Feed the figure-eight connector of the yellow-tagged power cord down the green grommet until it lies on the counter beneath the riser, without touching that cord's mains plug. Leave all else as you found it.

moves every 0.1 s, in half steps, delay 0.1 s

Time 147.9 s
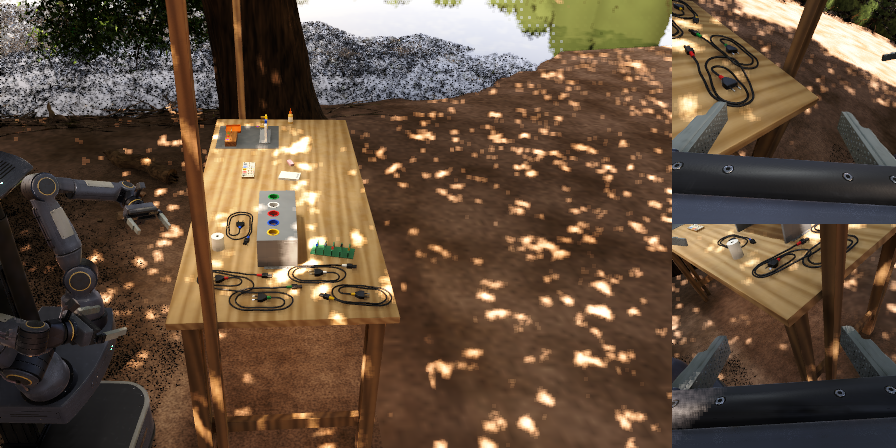C532 R349773547550541576579513440110e243737516 L347775667565524428432476431110e261728657

hold
R500496500 L500496500
R500490500e500490500 L500490500e500490500
R500482500e500480500 L500482500e500480500
R500474500e500470500 L500474500e502470500
R500464500e500464500 L500464498e500464500
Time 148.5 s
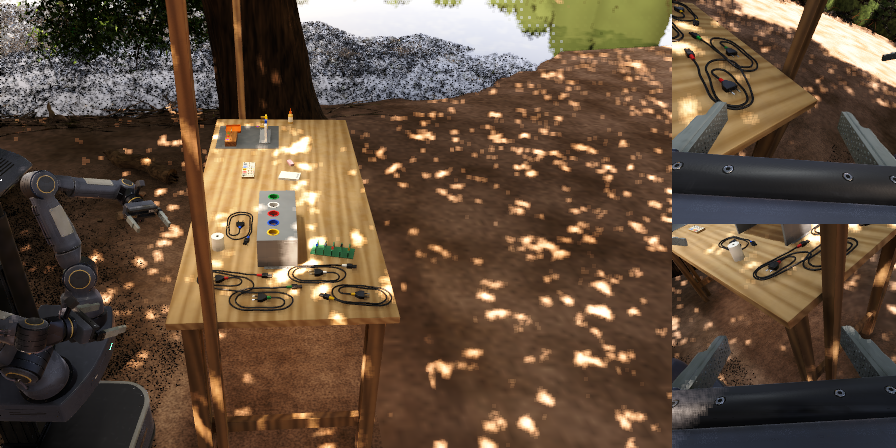C532 R349770547551541576579513440110e243735516 L347772667565524428432476431110e261726657

R500456498e500460500 L500456498e498460500
R500448498e498458500 L500448500e496458498
R500448500e498458500 L500446500e496458498
R500454500e500458500 L500454500e498458500
R500460500e500458500 L500460500e502458500
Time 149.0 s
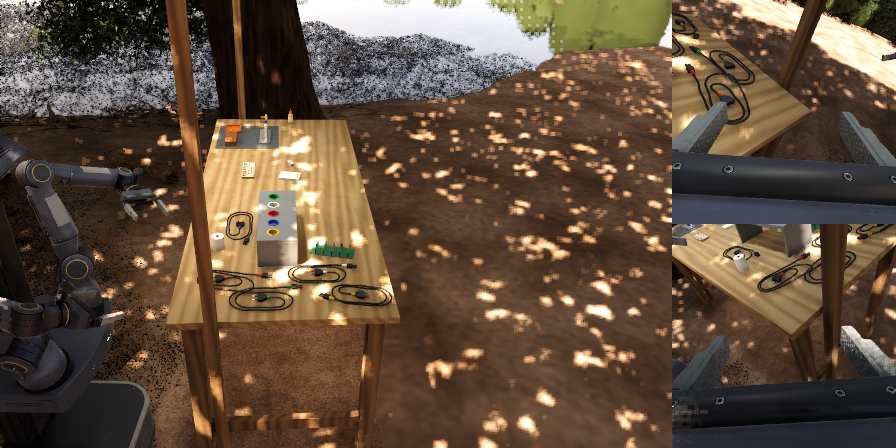C532 R349758547551541576579513440110e243724516 L347759667565524428432476431110e260716657

R500460500e500458500 L500460500e502458500
R500458500e500458500 L500460498e500458500
R500456500e500458500 L500458498e500458500
R500456500e500458500 L500456500e500458500
R500458500e500458500 L500456500e500458500
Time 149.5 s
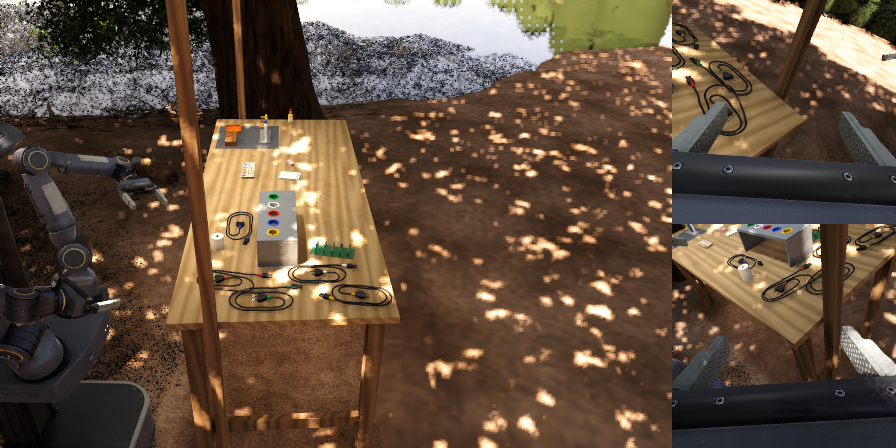C532 R349746547550541576579513440110e243713516 L347747666565524428432476431110e260704657

R500458500e500458500 L500458500e500460500
R500460498e500460500 L500460500e500460500
R500460498e500458500 L500460500e500458500
R500460500e500460500 L500460500e500458500
R500458500e500460500 L500458500e500460500
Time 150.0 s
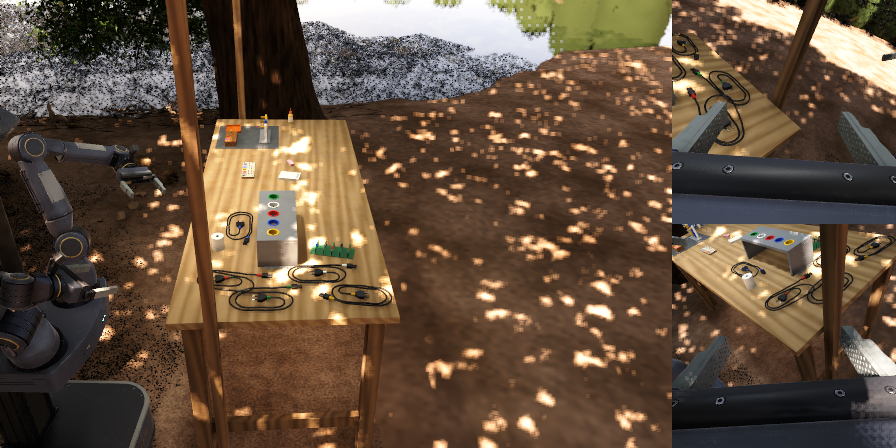C532 R349735547551541576579513440110e243701516 L347736667565524428432476431110e260693657

R500460500e500460500 L500460500e500460500
R500460500e500460500 L500460498e500460500
R500460500e500460500 L500460498e500458500
R500458500e500458500 L500458500e500458500
R500460500e500458500 L500460500e500458500
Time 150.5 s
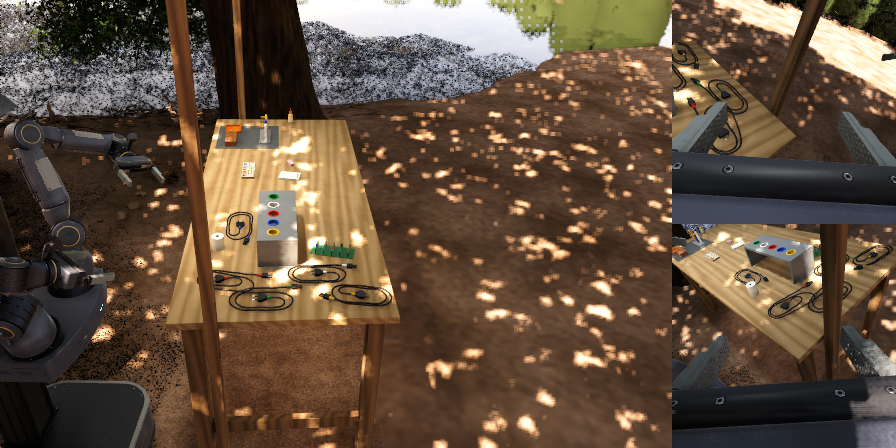C532 R349724547551541576579513440110e243690516 L347725666565524428432476431110e260682657

R500458498e500460500 L500458500e500460500
R500460498e500460500 L500460500e500458500
R500460500e500460500 L500460500e500460500
R500460500e500458500 L500460500e500458500
R500466500e500458500 L500466498e504458502
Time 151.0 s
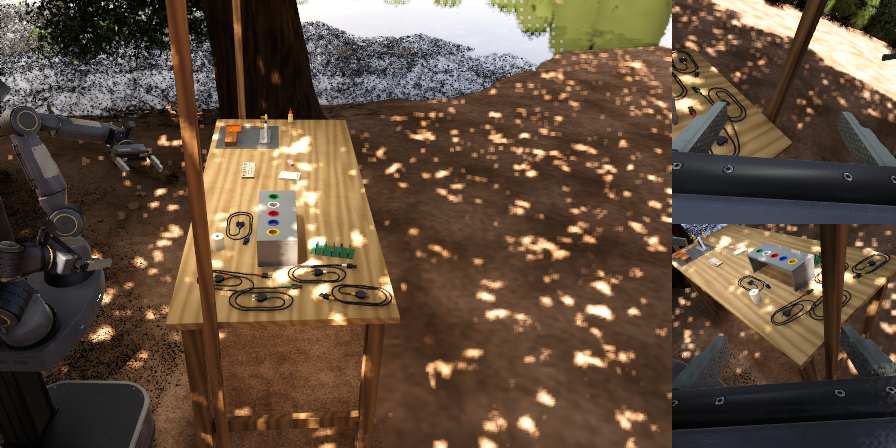C532 R349713547551541576579513440110e243679516 L347714667565524428432476431110e260671657

R500476500e502462498 L500474498e506462502
R500486500e502476500 L500484500e504476502
hold
hold
hold
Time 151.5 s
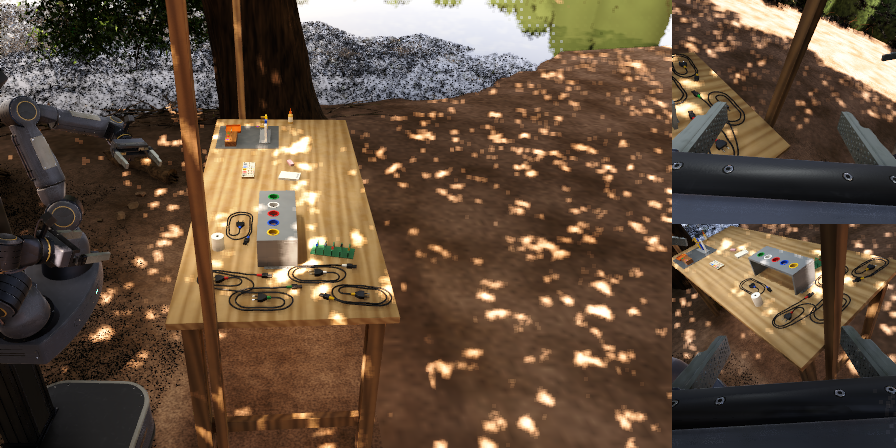C532 R349709547550541576579513440110e244671516 L347710667565524428432476431110e261663657

hold
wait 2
B502496504
B504488511
B507480519
B510473525
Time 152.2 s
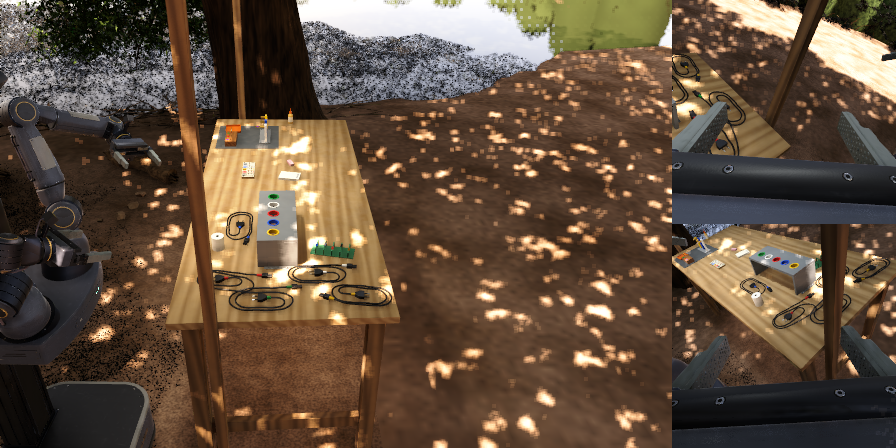C532 R350708547549541576580513441110e245671514 L347710666566524428433476430110e261663655

B513466531
B515459538
B518453544
B520448550
B522443554
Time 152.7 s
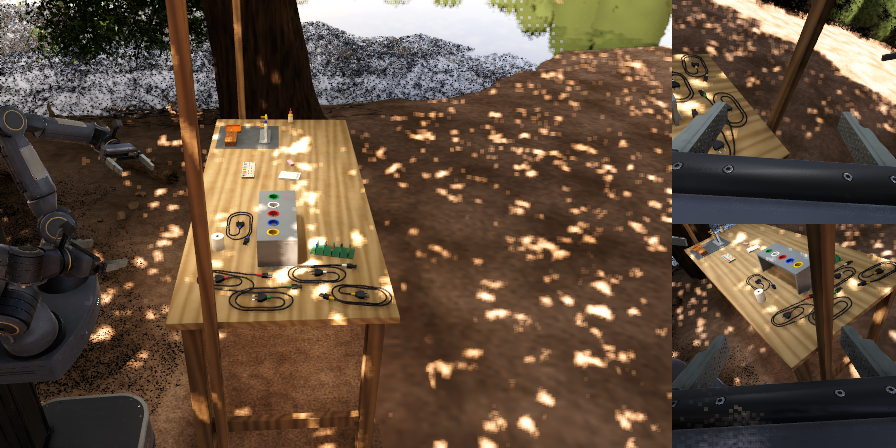C532 R362708537539541582587513452110e263671492 L344710656574524437442476422110e260663634

B524440557
B526437560
B527435562
B526435562
B526434563
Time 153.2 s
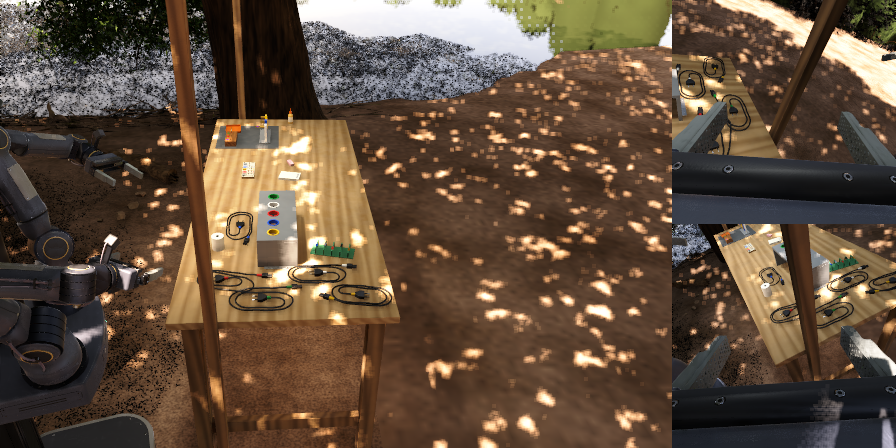C532 R386708526521541589595513472110e299671461 L343709637586524455460476411110e265663598

B526434563
B525437559
B524440557
B523444553
B521447550
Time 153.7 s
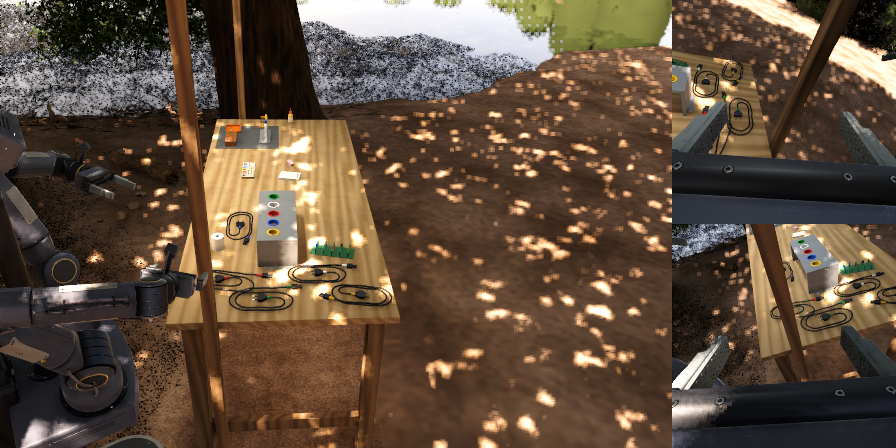C532 R414708520500541591599513494110e343671437 L346709618594524476481476405110e279663563

B518453544
B516458539
R496498502 B514464535
B510472527
B507478520
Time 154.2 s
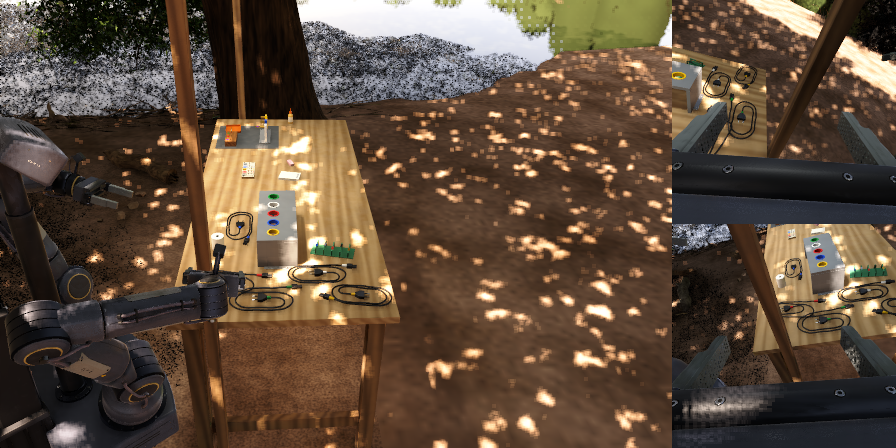C532 R434709520485541590599514510110e377671426 L351709606597524491497476403110e293663540

B505487512
B502494506
B501496504
B502491508
B503483514
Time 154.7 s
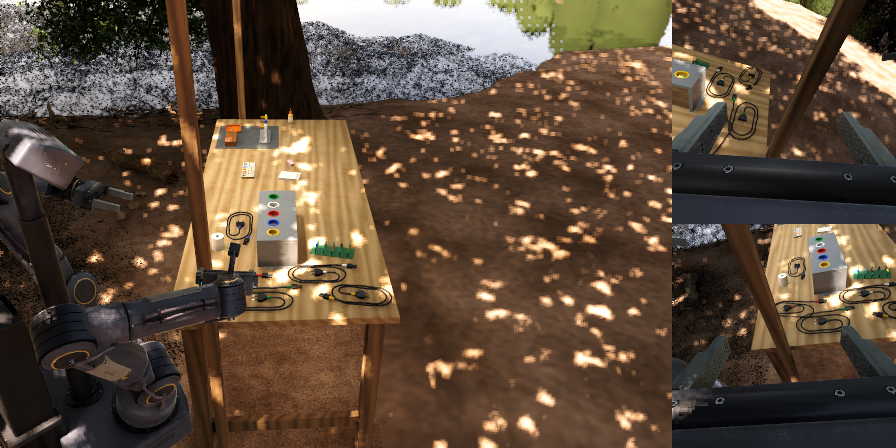C532 R438708521481541589598513515110e387671424 L351710603597524496502476403110e298663534

B504475520
B506469527
B508463533
B509456538
B510450543
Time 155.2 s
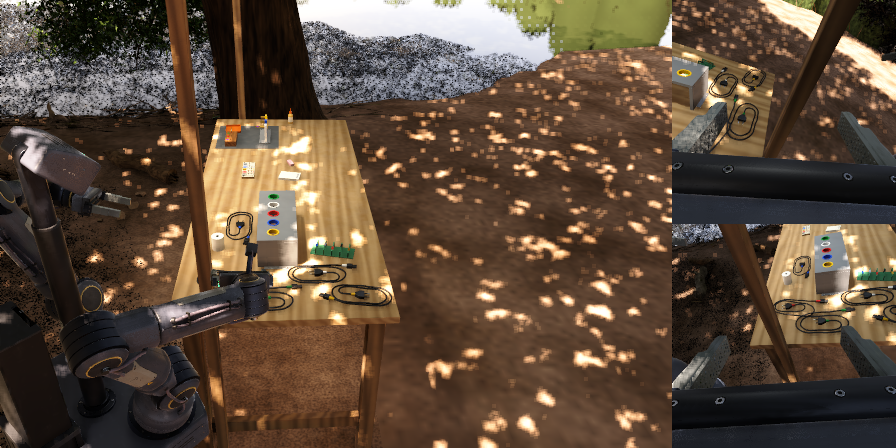C532 R447708520473541587596513523110e404671419 L354710595597524504510476403110e307663522

B512446547
B513441551
B514437554
B515434557
B515433558
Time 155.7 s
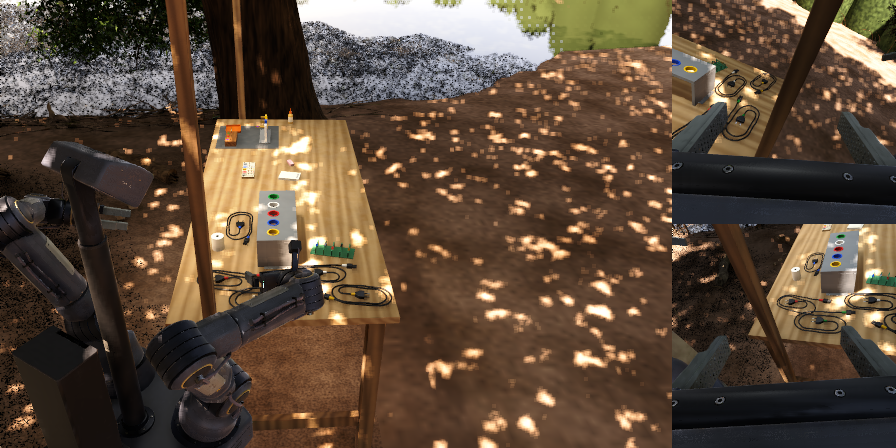C532 R468708521458541581591513540110e444672414 L362710578595524522527476407110e330663497

B516430561
B516429562
B516430561
B516431560
B516433558
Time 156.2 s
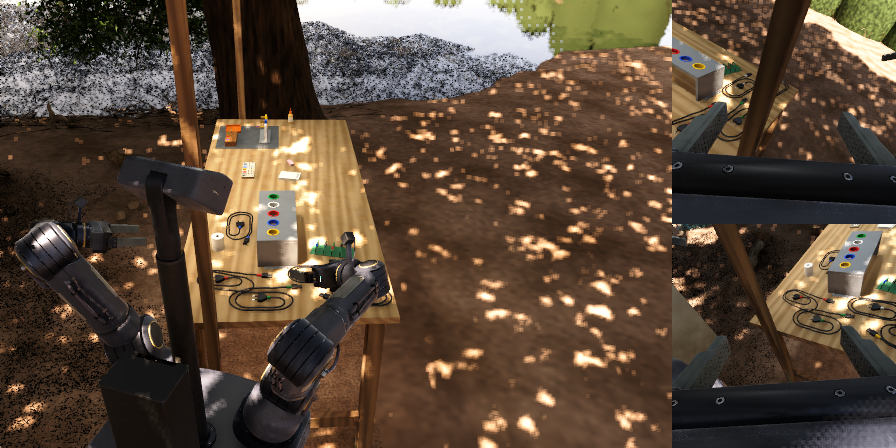C532 R493708528441541569579513560110e493671418 L377709559587524542548476415110e363663474

B515435556
B513438553
B513440552
B512446547
B511450543
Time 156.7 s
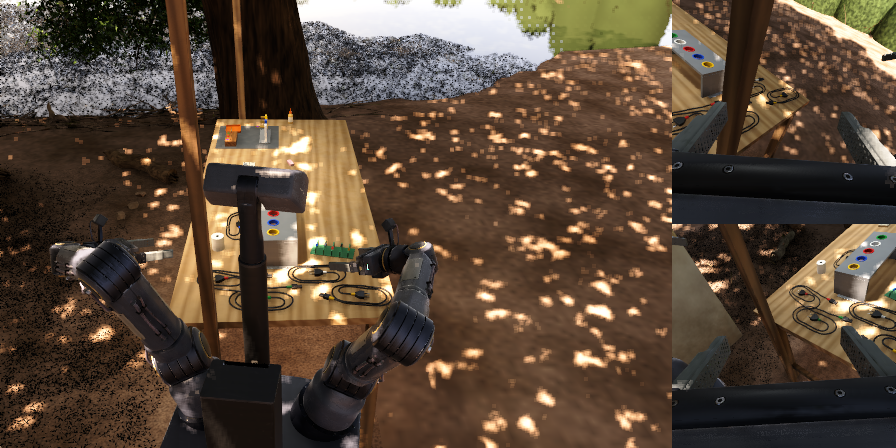C532 R515708539428541556565513575110e537671432 L395709545577524560564476427110e398663459

B509458537
B508463533
B506470526
B504476520
B503483515
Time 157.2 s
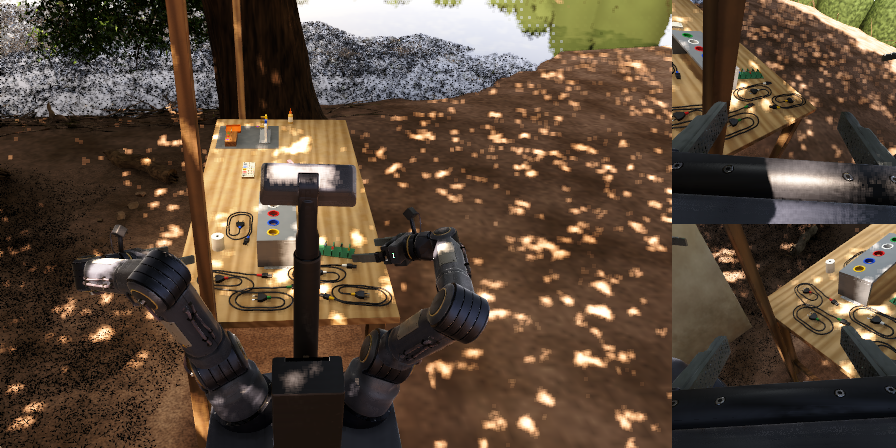C532 R526708549421541545554513583110e563671446 L407709539568524569573476436110e422663454

B502490508
B501496503
B500496502
B501492504
B502487506
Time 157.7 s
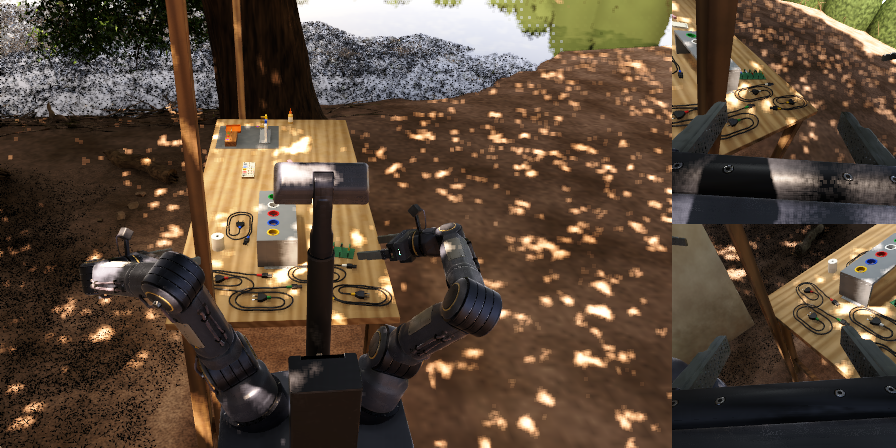C532 R529708551420541543552513585110e569671449 L409710538566524571575476439110e428663453

B503482508
B504477511
B506472514
B506468516
B507464518
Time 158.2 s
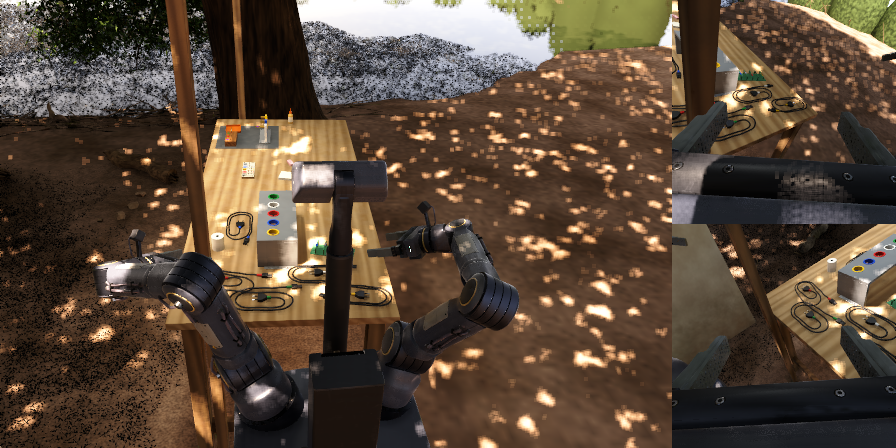C532 R536708555418541540549513586110e580672455 L417710537563524574578476441110e439663453

B508460519
B508456521
B509452524
B510448526
B511444527
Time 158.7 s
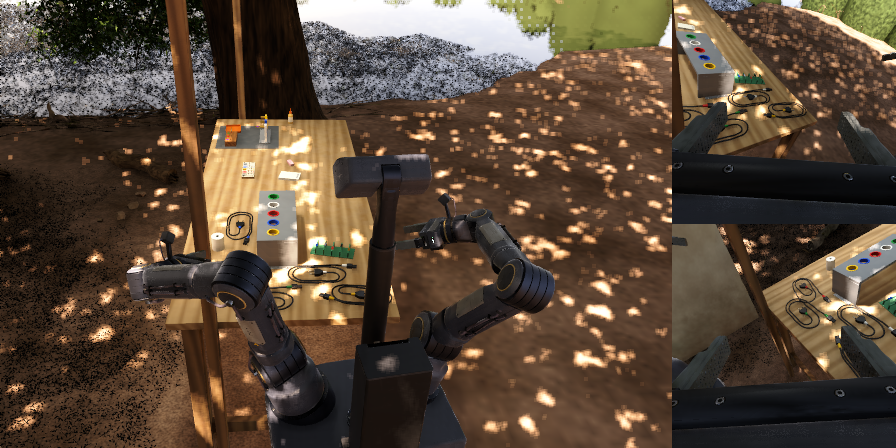C532 R551708565415541533542513590110e603671469 L434710538557524578582476448110e462663456

B512442528
B513439530
B513435532
B513434532
B514432533
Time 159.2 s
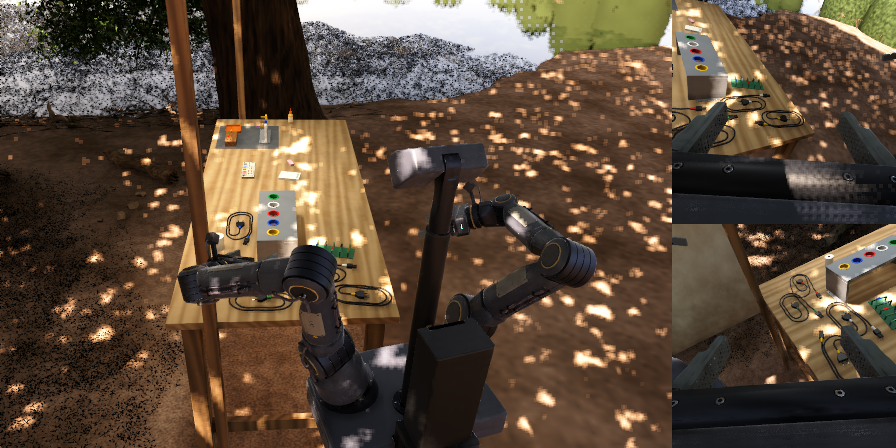C532 R572708581412541524532513594110e634671491 L458710542548524584587476457110e495663463

B514431534
B514429535
B515428535
B515428535
B515426537
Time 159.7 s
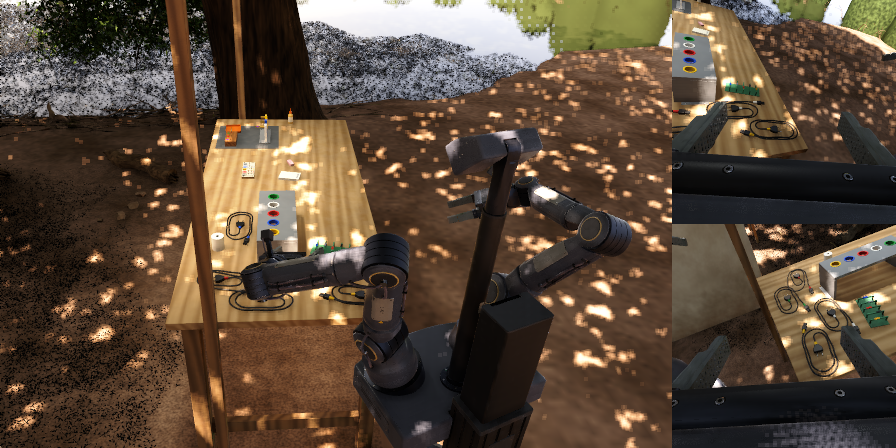C532 R594708603410541512519513597110e666671521 L486709549537524590592476469110e532663476

B515428536
B516425536
B515426536
B514429535
B515427536
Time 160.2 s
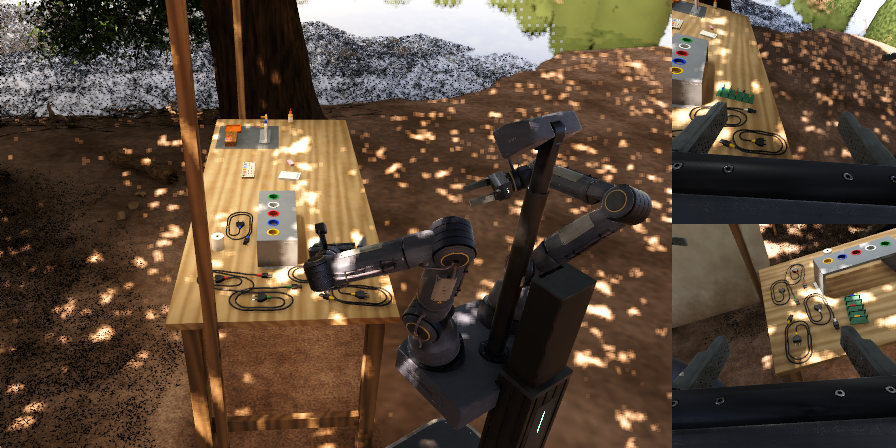C532 R613709629409541500506513599110e696671557 L514709561524524594595476481110e570663494

B515429534
B514432533
B513435532
B513437531
B512439530
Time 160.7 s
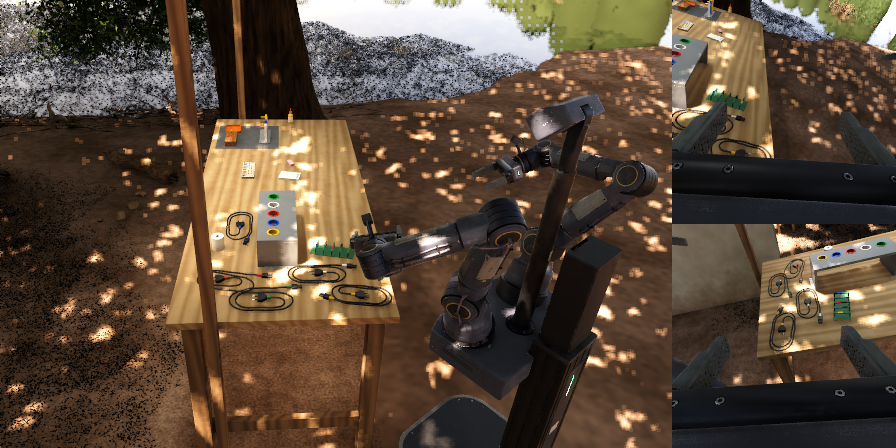C532 R628708655410541488493513599110e720671595 L539709575512524596597476494110e602663516

B511443528
B511444527
B510449525
B510452524
B509456522
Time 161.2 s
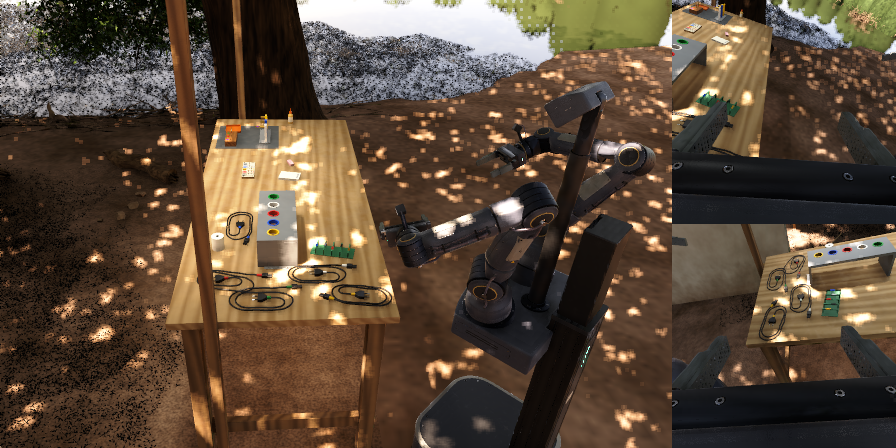C532 R638708678411541479483513598110e735671628 L557709589502524597597476504110e627663537

B508459520
B506464517
B506468515
B505473513
B504477512
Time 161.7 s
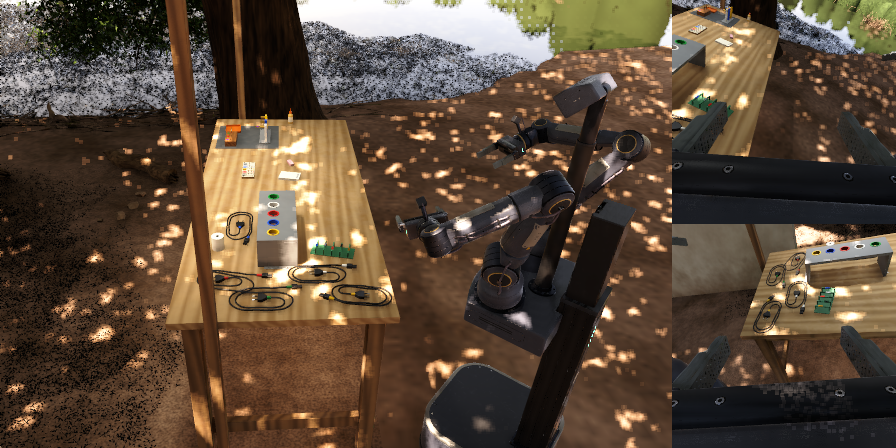C532 R643708694413541472476513596110e744671651 L569709599495524597597476511110e642663553

B503483509
B503487506
B502492504
hold
B503497502
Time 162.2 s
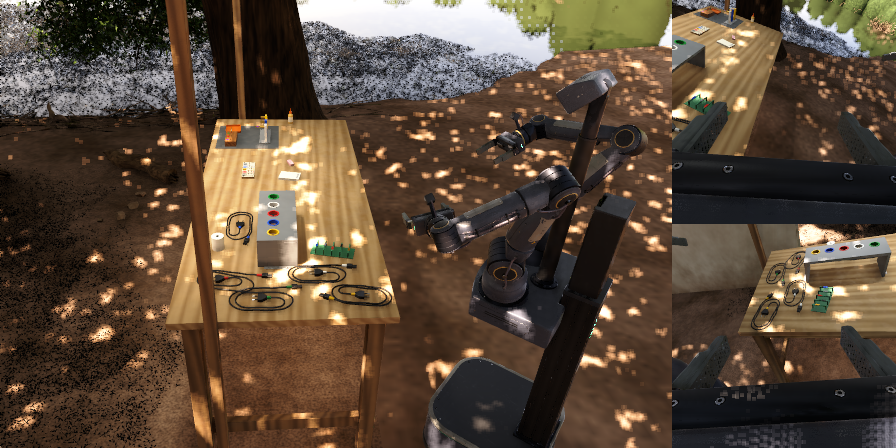C532 R644708701414541470473513595110e746671662 L573709604492524597596476514110e648663560

B508494505
B516489509
B523484512
B529480516
B535476520
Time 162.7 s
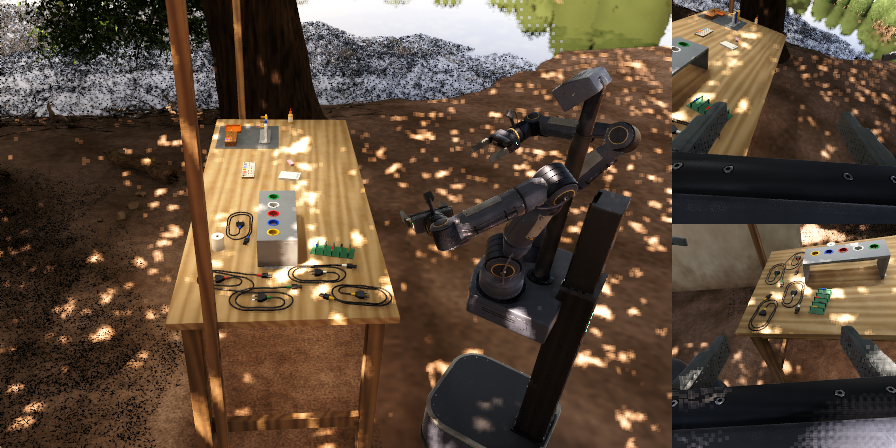C532 R640708707415541468470513595110e743672671 L572709608489524597596476516110e647663566

B540473523
B546470526
B550467529
B553465530
B556463532
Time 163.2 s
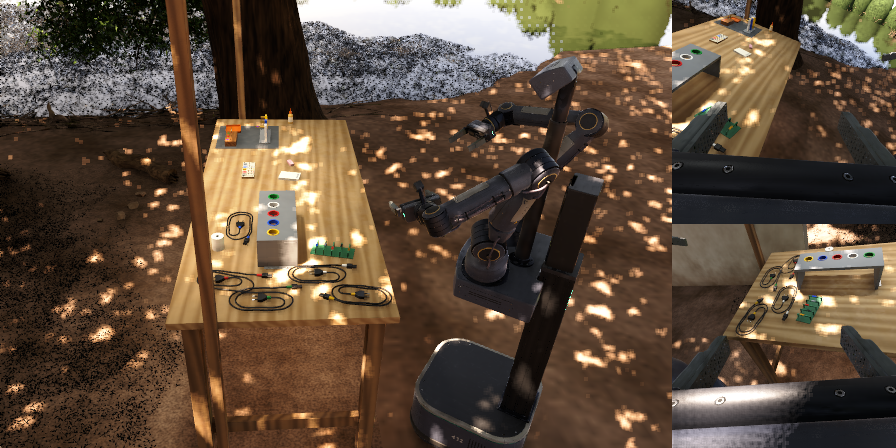C532 R623708728418541460462513591110e729672702 L564709624481524595594476525110e643663589

B558461533
B559461533
B560461534
B559462533
B557462532
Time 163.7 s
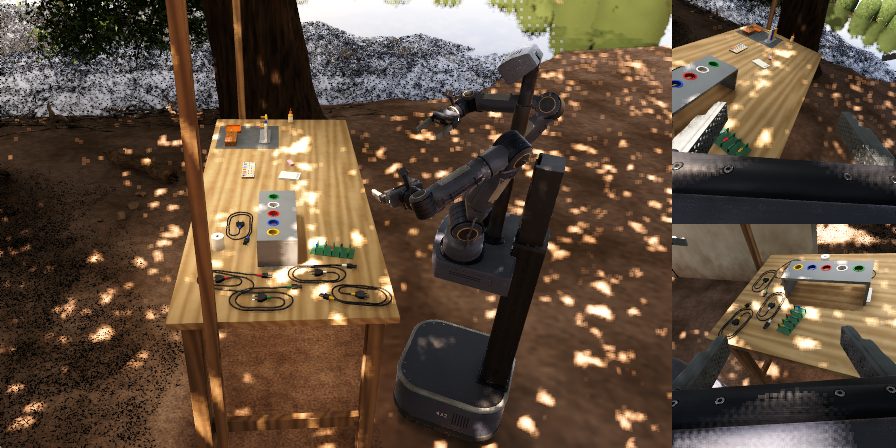C532 R596708756424541450451513586110e705671742 L550709645469524592590476537110e633663619

B555463531
B551466529
B547469527
B543471525
B536475521
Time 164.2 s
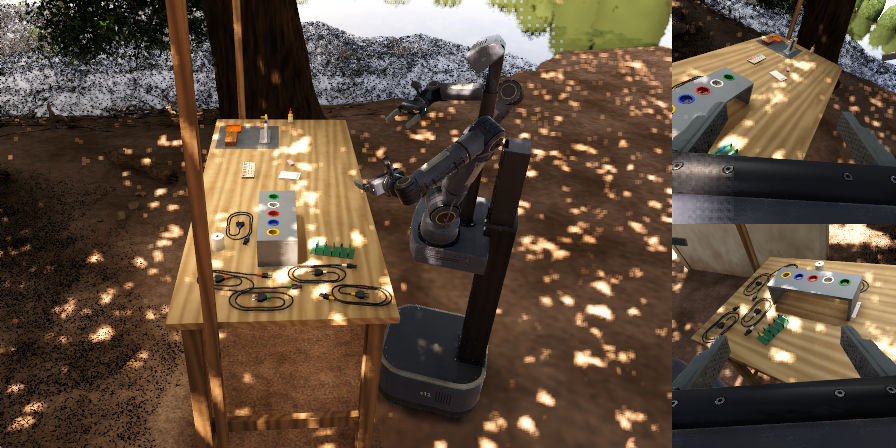C532 R569708777430541442441513580110e678671776 L536709662459524588585476547110e621663646

B531479518
B525483514
B519488510
B512492507
hold
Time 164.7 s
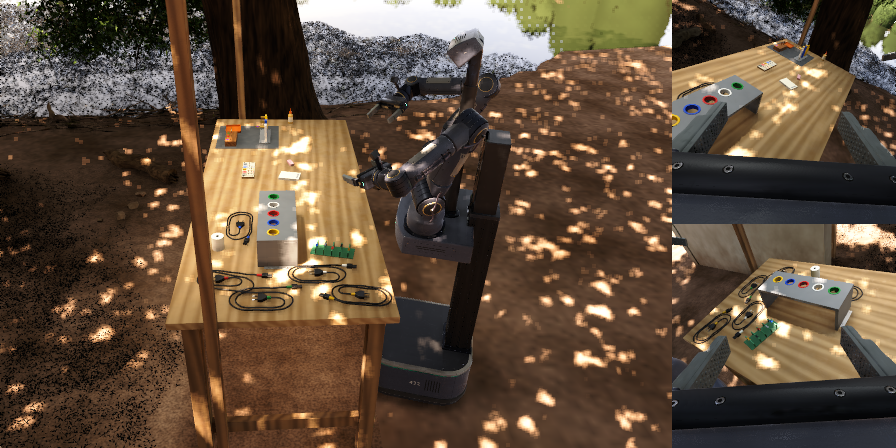C532 R552709788434541437436513576110e662671793 L527710670453524585582476552110e613663660

hold
hold
hold
hold
hold
